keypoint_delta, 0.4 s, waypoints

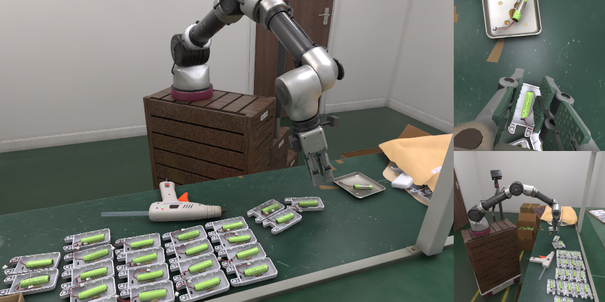R 243 443 740, 35 94 2, 6 0 -100, 24. Camera 536, 0 45 89, 100 0 0

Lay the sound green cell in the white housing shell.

R480446533498501547504501454
